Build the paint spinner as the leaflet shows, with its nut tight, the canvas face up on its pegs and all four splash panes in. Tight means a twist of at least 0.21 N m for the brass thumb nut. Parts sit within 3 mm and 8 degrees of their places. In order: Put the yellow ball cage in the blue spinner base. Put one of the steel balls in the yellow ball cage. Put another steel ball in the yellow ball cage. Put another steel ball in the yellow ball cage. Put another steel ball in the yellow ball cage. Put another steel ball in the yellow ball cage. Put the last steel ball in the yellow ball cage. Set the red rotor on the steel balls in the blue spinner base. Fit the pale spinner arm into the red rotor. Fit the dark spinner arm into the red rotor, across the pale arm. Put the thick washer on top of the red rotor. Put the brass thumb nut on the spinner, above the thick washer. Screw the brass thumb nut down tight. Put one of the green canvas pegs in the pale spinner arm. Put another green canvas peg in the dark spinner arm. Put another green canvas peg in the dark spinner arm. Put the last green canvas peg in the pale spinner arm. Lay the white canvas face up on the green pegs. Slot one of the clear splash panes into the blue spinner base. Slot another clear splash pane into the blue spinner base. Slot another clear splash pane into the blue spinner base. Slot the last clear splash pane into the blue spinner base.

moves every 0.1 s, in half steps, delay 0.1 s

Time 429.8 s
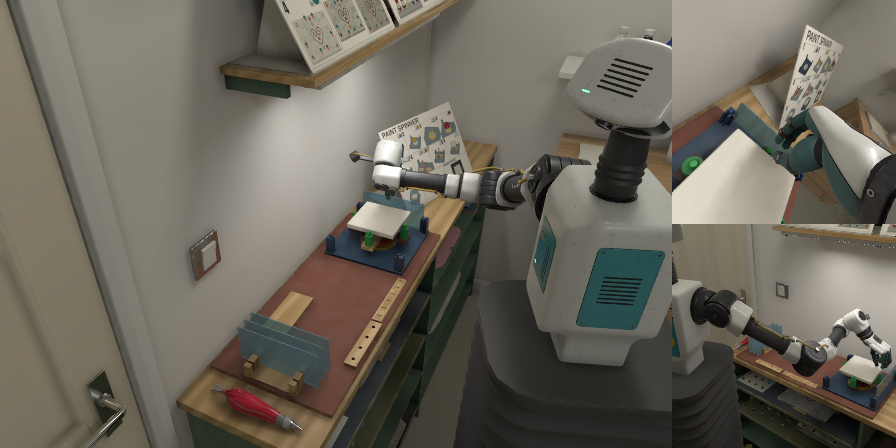C533 R540705613503600507522493597009t515535625i524559625m506559626r490541565l479539558e605665548

R453498399497446500500l500500501
R451500399497444500500r500500501
R452498400498442501500
R451500399498442501500
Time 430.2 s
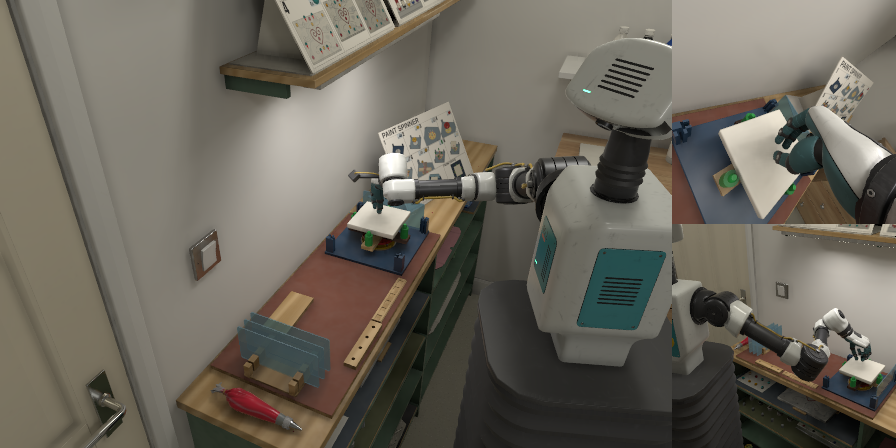C533 R530705592500600507483493598009t515535625i524559625m506559626r490540566l479539560e615662550

R452498400498444501500
R449498400498444501500
R449498400500444500500
R449498400500444500500
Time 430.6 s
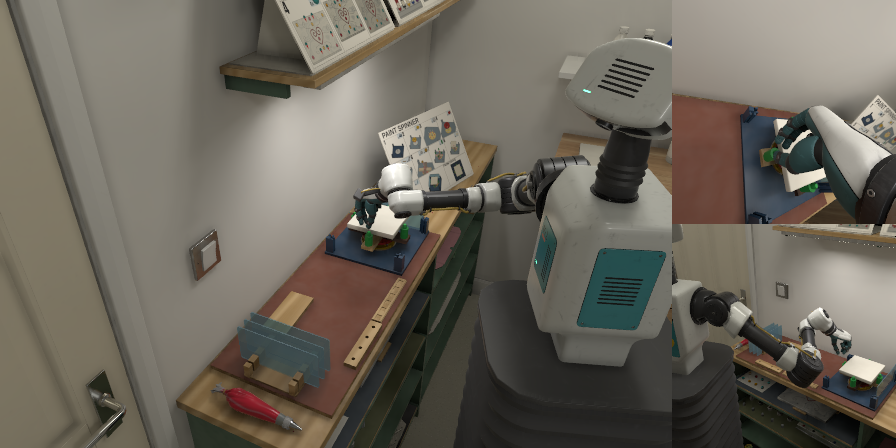C533 R521705571497600506445493583009t515535625i524559625m506559626r490540566l479539560e617668547

R450498402498444501500
R452498400498444501500
R452498400498444501500
R452498400500444500500
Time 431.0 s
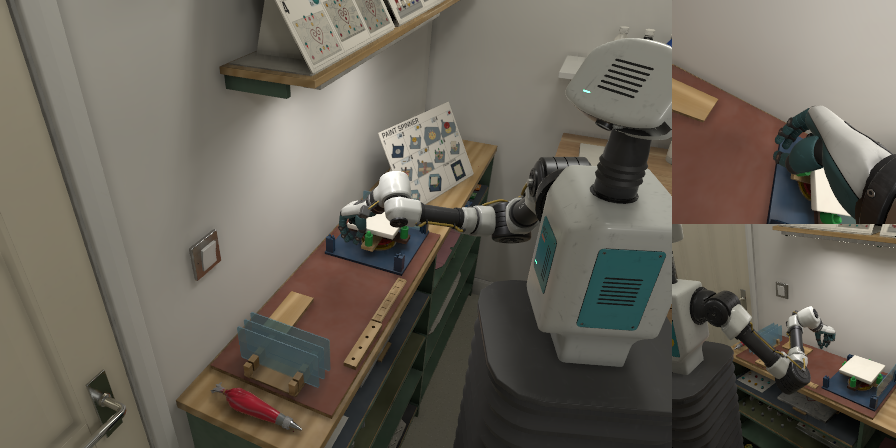C533 R510705550495600504416493554009t515535625i524559625m506559626r490540566l479539560e612681536

R452498403500444500500
R450498402498444501500
R453498402498444501500
R453498402500444500500
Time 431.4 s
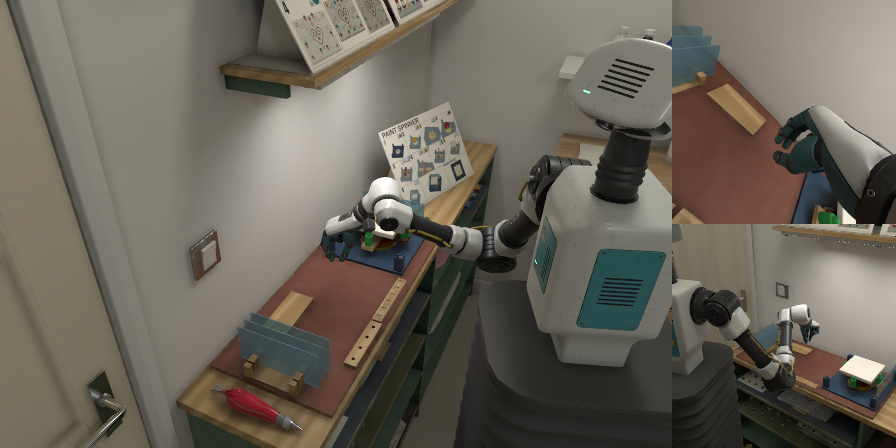C533 R500705530494600501402493517009t515535625i524559625m506559626r490540566l479539560e601692521

R452496400501444502500
R452496400498444501500
R453498402500444500500
R453498402500444500500
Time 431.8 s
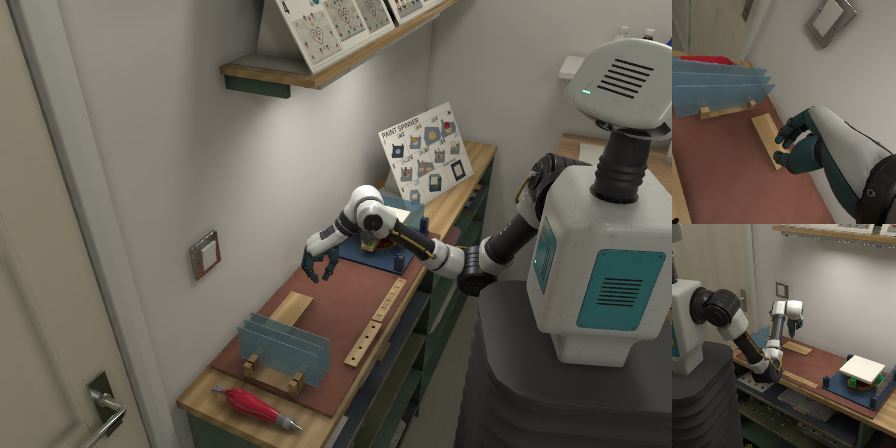C533 R490705509493600499403493476009t515535625i524559625m506559626r490540566l479539560e586697505

R453496402500446500500
R456496405498446501500
R457496407498446501500
R460498414500450500500
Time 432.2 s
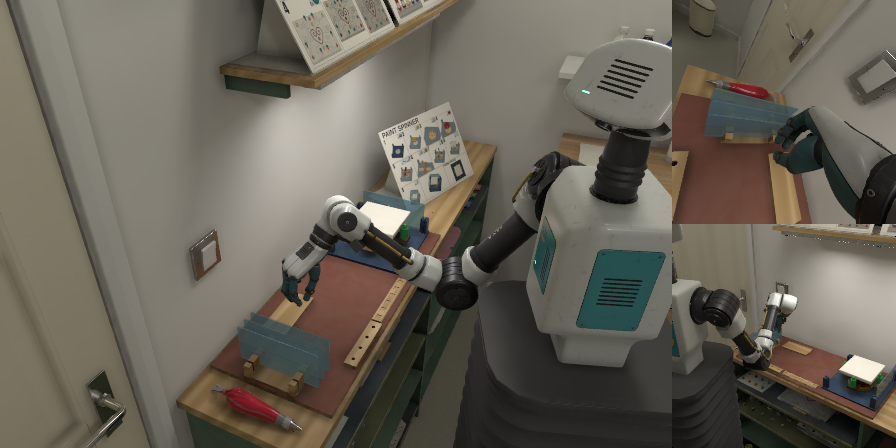C533 R480706489494600496421493440009t515535625i524559625m506559626r490540566l479539560e571694490

R464496422500456500500
R467496429500462500500
R473496440498468501500
R478496449498472501500
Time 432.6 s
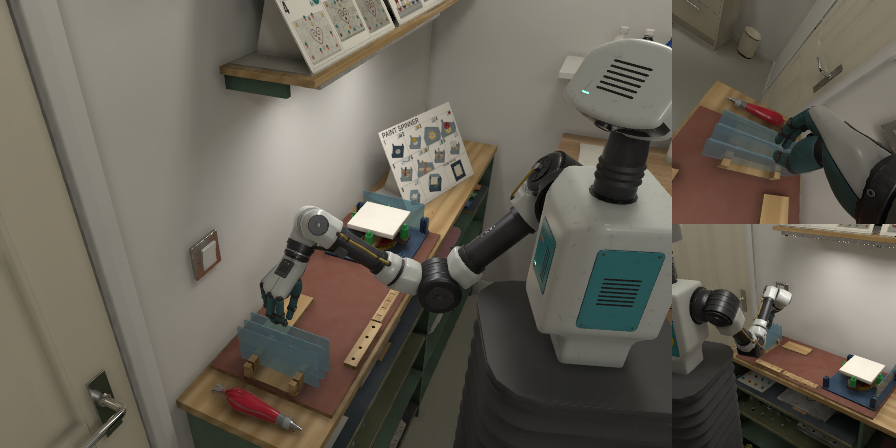C533 R472706473496600494443493418009t515535625i524559625m506559626r490540566l479539560e559687480

R485496461500478500500
R489496470501484502500
R492496481501490502500
R497496490
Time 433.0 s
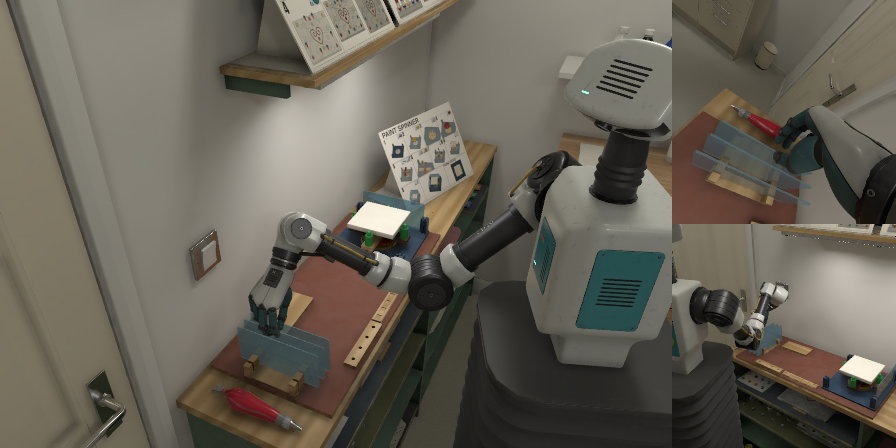C533 R469706465497600494456493411009t515535625i524559625m506559626r490540566l479539560e553681476

hold
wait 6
R502498499
hold
hold
